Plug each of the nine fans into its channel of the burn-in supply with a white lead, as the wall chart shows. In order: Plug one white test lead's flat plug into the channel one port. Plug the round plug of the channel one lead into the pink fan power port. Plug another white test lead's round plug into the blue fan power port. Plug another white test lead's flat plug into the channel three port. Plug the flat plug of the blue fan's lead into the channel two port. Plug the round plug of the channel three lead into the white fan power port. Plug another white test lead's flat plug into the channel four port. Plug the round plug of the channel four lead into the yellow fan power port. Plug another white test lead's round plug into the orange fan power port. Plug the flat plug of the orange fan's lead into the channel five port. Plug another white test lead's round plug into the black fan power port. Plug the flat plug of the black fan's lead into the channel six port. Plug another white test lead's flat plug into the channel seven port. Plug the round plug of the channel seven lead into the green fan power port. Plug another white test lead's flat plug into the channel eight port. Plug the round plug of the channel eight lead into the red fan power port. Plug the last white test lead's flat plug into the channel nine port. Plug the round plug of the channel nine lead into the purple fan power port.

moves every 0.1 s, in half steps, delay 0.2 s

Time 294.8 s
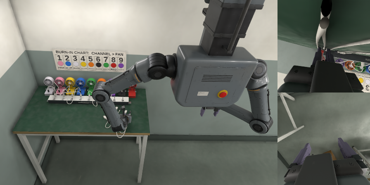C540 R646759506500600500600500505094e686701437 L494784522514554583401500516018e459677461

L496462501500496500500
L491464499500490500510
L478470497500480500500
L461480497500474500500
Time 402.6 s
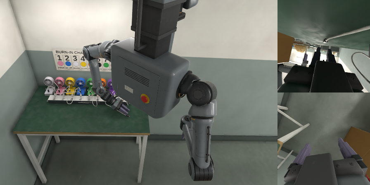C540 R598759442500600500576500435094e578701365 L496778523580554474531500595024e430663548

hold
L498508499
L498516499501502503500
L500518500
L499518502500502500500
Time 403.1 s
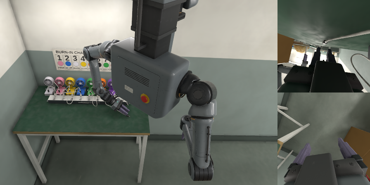C540 R598759442500600500576500435094e578701365 L496779523580554474531500595024e431664547

L498518499
L499516497499502502500
L500510500
hold
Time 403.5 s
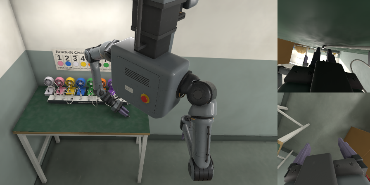C540 R598759442500600500576500435094e578701365 L496782523579554473533500595024e433668547

L500500500
hold
L500500500500500500476
hold
hold
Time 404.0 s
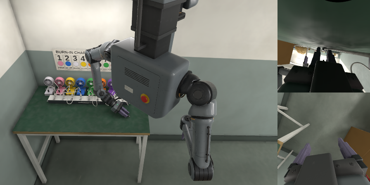C540 R598759442500600500576500435094e578701365 L496784523579555472533501594024e434668547

hold
hold
hold
hold
hold
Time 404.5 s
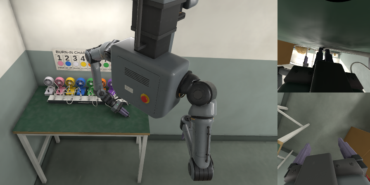C540 R598759442500600500576500435094e578701365 L496784523579555472533501594011e434668547

L501482498504500505500
L502462496508500511500
L498454499509506518500
L496456498511512522500e464430508
L495462497513516523500
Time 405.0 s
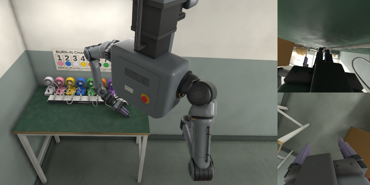C540 R598759442500600500576500435094e578701365 L496781523577558473533499594011e431663548

L493466496513518523500
L493470501511518522500
L492476503510518523500
L492478503512518524500
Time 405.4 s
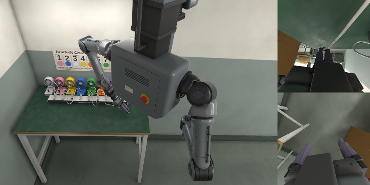C540 R598759442500600500576500435094e579701365 L495772522564572473542496591011e424649549

L492480503513518523500
L489482503513518523500
L489482503513518523500
L489480503513516523500
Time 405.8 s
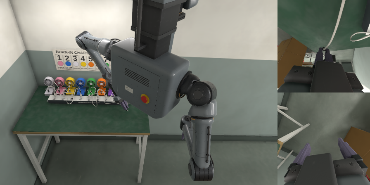C540 R598759442500600500576500435094e579701365 L493767522546584473555497584011e422642549

L490478506515516523500
L487476511517512524500
L487474516520508522500
L485472524523508521500
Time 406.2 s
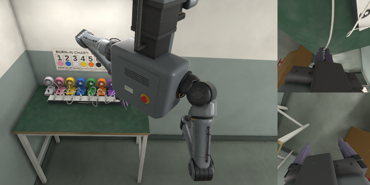C540 R598759442500600500576500435094e579701365 L490762523528593478566499575011e422640550

L484470530522508523500
L482470538522506523500
L481472544522506523500
L478476547522506523500
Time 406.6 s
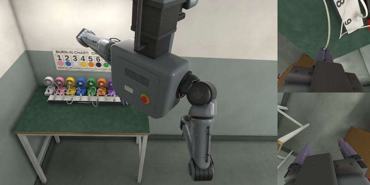C540 R598759442500600500576500435094e579701365 L486755529508600494572499570011e423640551

L479478550523506521500
L477480553523508521500
L474484554522508523500e541504526
L472490558522506523500e539504525
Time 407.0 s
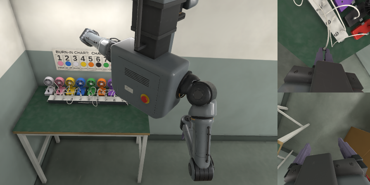C540 R598759442500600500576500435094e579701365 L482750539492599511575499566011e428640554

Re500500500 L466494561521504520500e527506517
L452498565520502517500
L443498574520502517500
L442498578520502517500
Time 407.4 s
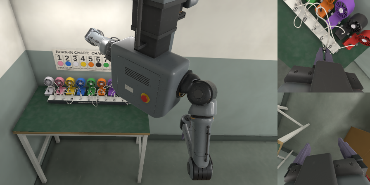C540 R598759442500600500576500435094e577701365 L475747552477593528579501562011e435641558

L448502579519502515500
L460518574513502509500
L472532567505504503500
L484534553500506500500
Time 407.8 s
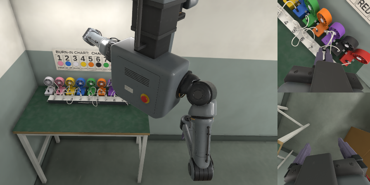C540 R598759442500600500576500435094e578701365 L463747570466584542579501561011e431640556

L494532537
L500520518501502498500
L502506505
L500500500
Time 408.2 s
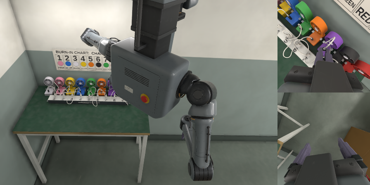C540 R598759442500600500576500435094e578701365 L458754582466583544581502559011e429640555

hold
hold
hold
L503532499
L506562501e541526521
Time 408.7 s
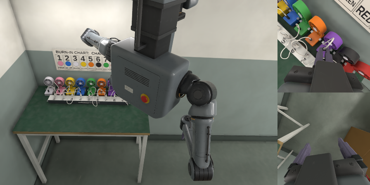C540 R598759442500600500576500435094e578701365 L459755582467583545581501558011e429640555

L505572498
L503564499498500499500
L498540499
hold
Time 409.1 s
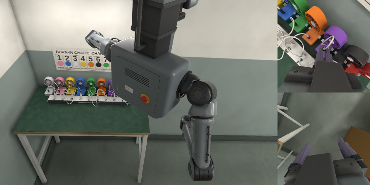C540 R598759442500600500576500435094e578701365 L460766583466583545581501558011e436645558

hold
hold
L500504500
L500506500
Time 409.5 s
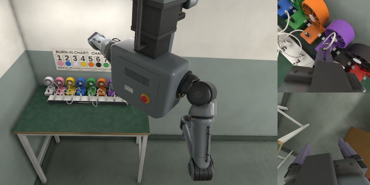C540 R598759442500600500576500435094e578701365 L459771582467583544581501558011e439648559

L500508500
L500508500502500501500
L500508500
L500508500
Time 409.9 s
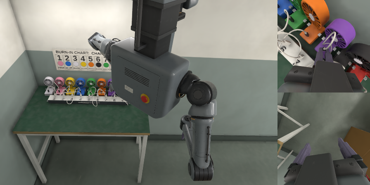C540 R598759442500600500576500435094e578701365 L459772583467583544581501558011e439648559

L500508500
L500508500
L500508500
L498508499
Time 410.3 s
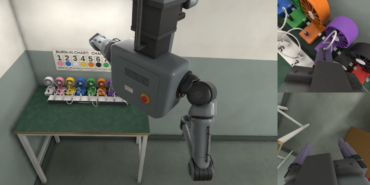C540 R598759442500600500576500435094e578701365 L459774582466583545581501558011e441650559

L498508499
L500506500
L500504500503500499500
hold
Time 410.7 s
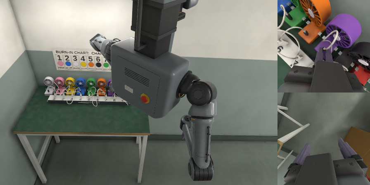C540 R598759442500600500576500435094e578701365 L459776582466583545581501558011e441651560

hold
hold
L499504502
L499506502
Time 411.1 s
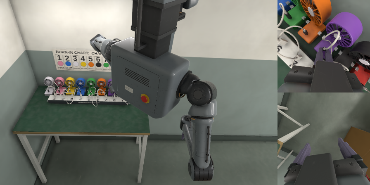C540 R598759442500600500576500435094e578701365 L459776582467582546581500558011e442651560

L499508502
L497510501
L497512501
L497512501
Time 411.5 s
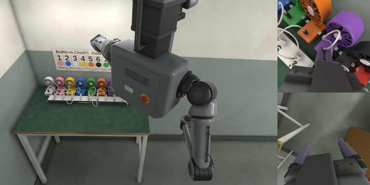C540 R598759442500600500576500435094e578701365 L459777582467582546581500558011e442652560

L498514499
L498514499
L498514499
L498516499
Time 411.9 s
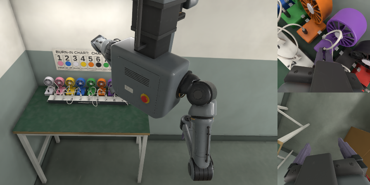C540 R598759442500600500576500435094e578701365 L459778582467582546581500558011e443653560

L498518499
hold
hold
L498512499
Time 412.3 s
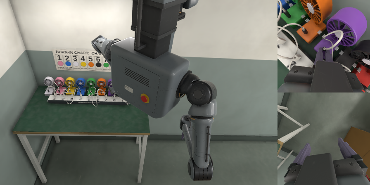C540 R598760442500600500576500435094e578701365 L459779582466581547581500558011e444654560

L497508501
L497502501
L497498501
hold
hold
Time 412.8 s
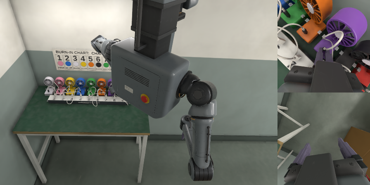C540 R598759442500600500576500435094e578701365 L459778582467582546581500558011e443653560

L497498501499500502515
L497498501499500502509
hold
hold
hold
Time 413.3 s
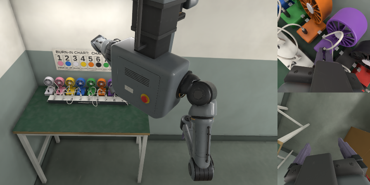C540 R598759442500600500576500435094e578701365 L459778582467583546581501558011e443653560

L500498500
hold
hold
hold
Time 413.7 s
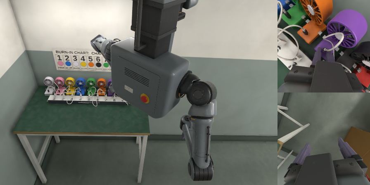C540 R598759442500600500576500435094e578701365 L459778582466582546581501558020e443652560

L505488494
L512472486
L514452482
L514438482
